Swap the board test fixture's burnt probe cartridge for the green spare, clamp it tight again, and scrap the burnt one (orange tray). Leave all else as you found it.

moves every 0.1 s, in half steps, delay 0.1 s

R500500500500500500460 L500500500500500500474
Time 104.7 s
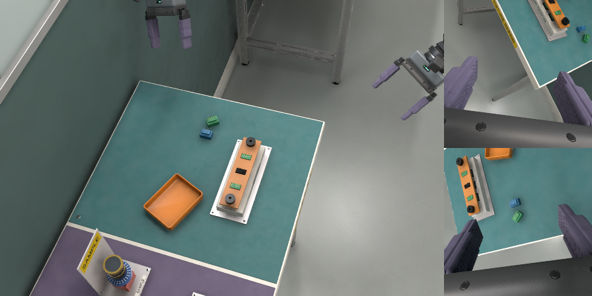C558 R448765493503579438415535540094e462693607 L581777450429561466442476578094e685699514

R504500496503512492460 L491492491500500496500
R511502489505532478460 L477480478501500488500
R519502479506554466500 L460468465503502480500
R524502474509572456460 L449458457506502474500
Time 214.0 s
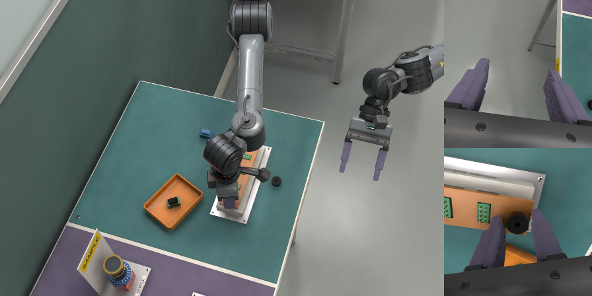C558 R483810405500600500514500401034e501741488 L560790407476566429405500532069e653755489

R500500500500392498500
R500500500498392500500
R500502500498394500500
R498502500500394500500
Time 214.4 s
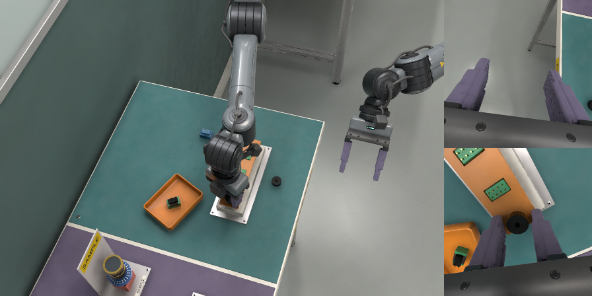C558 R483810405500600500583500444034e498747493 L560790407476566429405500532069e653755489

R500498498500392498500
R500500498500392498500
R500502500500394500500
R500500500500394500500
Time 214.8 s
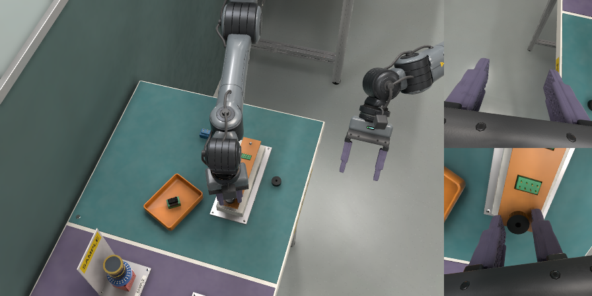C558 R482810405500600500597500523034e494748494 L560790407476566429405500532069e653755489

R500498500500392498500
R500498500500392498500
R500500500500392500500
R500502500500392500500
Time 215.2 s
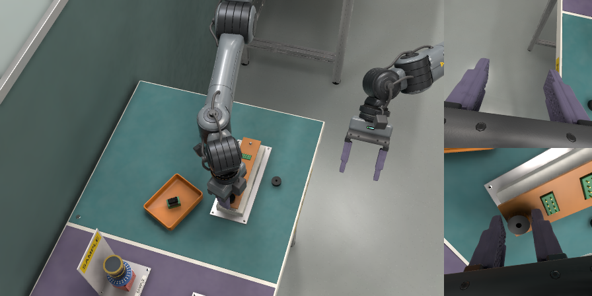C558 R483810405500600500557500582034e491746493 L560790407476566429405500532069e653755489

R500500500500392498500
R498500500500394498500
R500500500500394500500
R500500500500392500500e485468483
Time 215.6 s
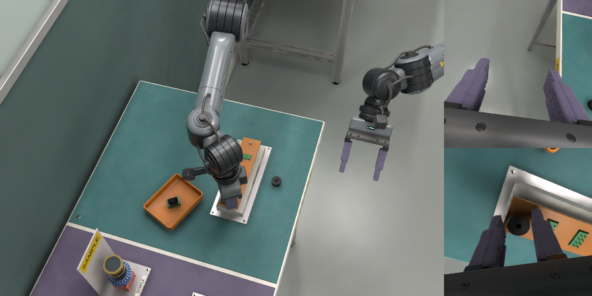C558 R482810405500600500468500595034e486739489 L560790407476566429405500532069e653755489

R502500500500392498500
R500500500500392498500
R498498500500392500500
R500498500500408500480
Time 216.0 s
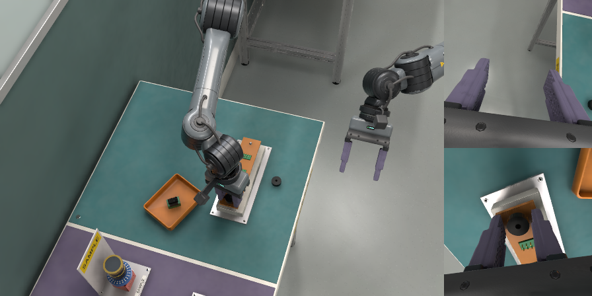C558 R482810405500600500408500539034e483731485 L560790407476566429405500532069e653756489

R502500500500442500500
R500500500500474500500
hold
R500500500500498500500
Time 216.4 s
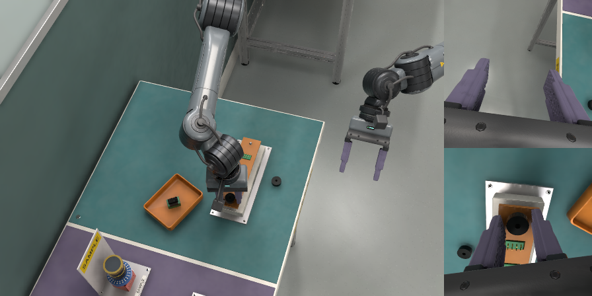C558 R483810405500600500400500502027e483727483 L560790407476566429405500532069e653756489

hold
hold
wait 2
R500500500500546500500
R500500500500594500500e501528514
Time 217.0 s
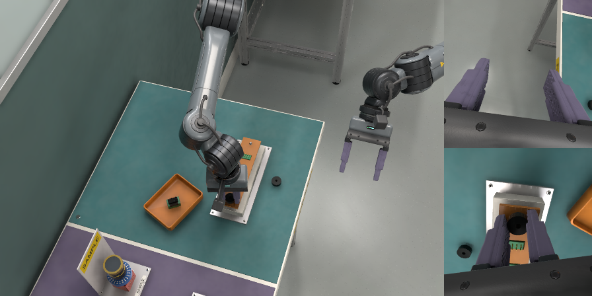C558 R483810405500600500400500502024e483727483 L560790407476566429405500532069e653756489

R500500500500608500500
R500500500500608500500
R500500500500608500500
R500502500500608500500e515540521
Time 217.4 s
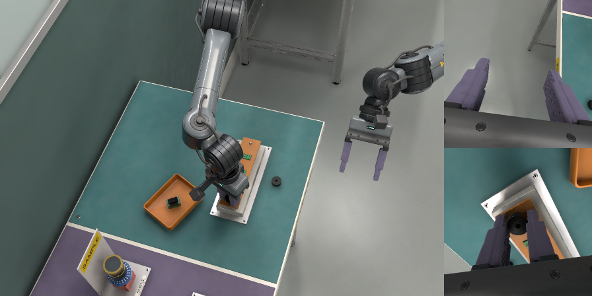C558 R483810405500600500429500571024e484734486 L560790407476566429405500532069e653755489

R500502498500608500500
R500502498500608500500
R500502498500608500500
R500502498500608500500
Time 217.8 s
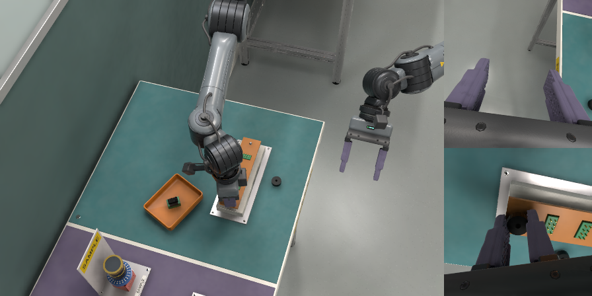C558 R483810405500600500504500600024e487742490 L560790407476566429405500532069e653755489

R500502498500608500500
R500502498500610500500
R500502498500608500500
R500502498500608500500
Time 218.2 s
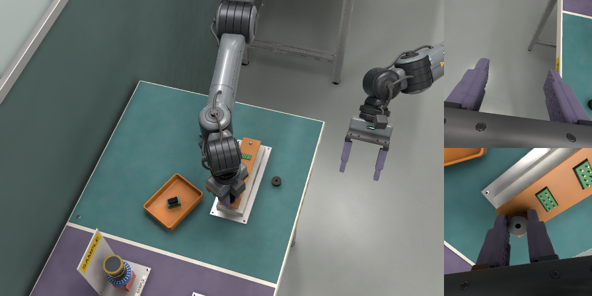C558 R483810405500600500577499563024e492747493 L560790407476566429405500532069e653755489

R500502498500608500500
R500502498500608502500
R498502498500608502500
R498502498500608502500
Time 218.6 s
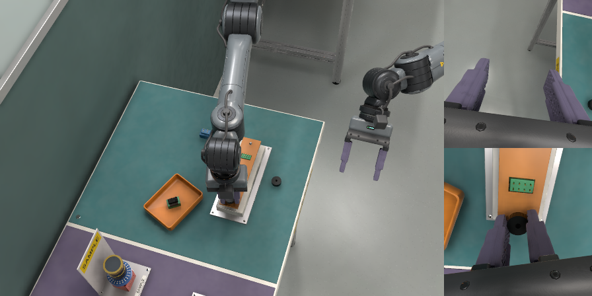C558 R483810405501600500599499486024e495748494 L560790407476566429405500532069e653755489

R498502498500608502500
R498502498500608500500
R498502498500608500500
R498502498502610502500
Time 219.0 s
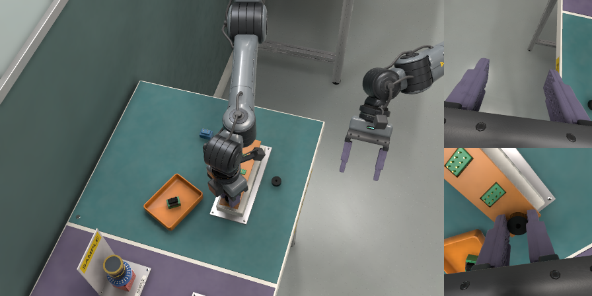C558 R483810405501600500556499417024e498746492 L560790407476566429405500532069e653755489

R498502498502608500500
R498502498500608500500
R498502498500608502500
R498502500500608502500
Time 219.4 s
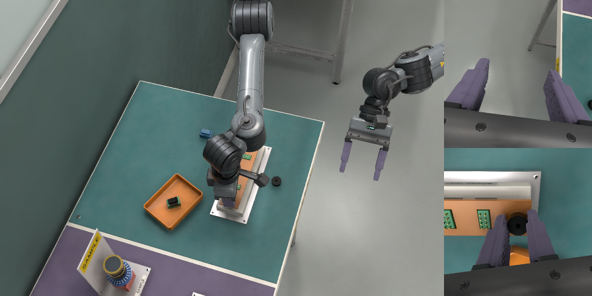C558 R483810405501600500476500403024e502739487 L560790407476566429405500532069e653755489

R498502500500608502500
R498502500502608500500
R498502500502608500500
R498502500500608500500
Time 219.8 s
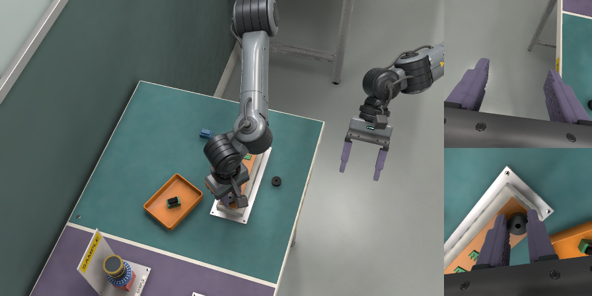C558 R483810405501600500412500452024e503731482 L560790407476566429405500532069e653755489

R498502500500608500500
R498502500500602500510
R498502500500570500500
R500502500500534500500
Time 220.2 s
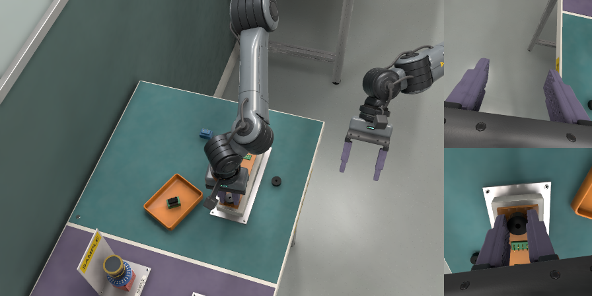C558 R483810405501600500405501531024e502725479 L560790407476566429405500532069e653755489

R500500500500512500500
R500498498500496500500e500504502
R500500498500454500500
R500502500500412500500
